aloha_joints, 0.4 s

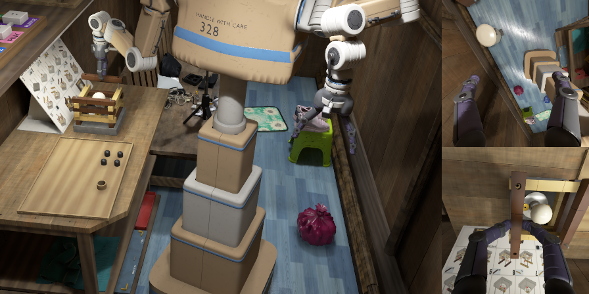R joints 6 10 116 103 -25 -110 -112, -56 -597 192, 0 -2 -100, 94 35 0, 13, tips 0 -14 145, 0 16 146. L joints 129 45 -125 92 -84 26 -140, 399 393 468, 0 0 -100, 0 -100 0, 126, tips 0 75 146, 0 -74 147. Torso joints 734. Base. Camera 1413 493 1113, -77 -28 -57, -39 92 7
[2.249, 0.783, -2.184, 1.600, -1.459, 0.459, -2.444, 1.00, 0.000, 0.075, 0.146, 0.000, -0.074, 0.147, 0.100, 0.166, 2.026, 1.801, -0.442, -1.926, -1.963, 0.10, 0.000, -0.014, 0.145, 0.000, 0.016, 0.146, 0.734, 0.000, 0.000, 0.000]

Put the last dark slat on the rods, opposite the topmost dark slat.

[2.249, 0.782, -2.184, 1.600, -1.459, 0.458, -2.444, 1.00, 0.000, 0.075, 0.146, 0.000, -0.074, 0.147, 0.085, 0.150, 2.018, 1.767, -0.444, -1.879, -1.947, 0.00, 0.000, 0.010, 0.132, 0.000, -0.020, 0.126, 0.734, 0.000, 0.000, 0.000]
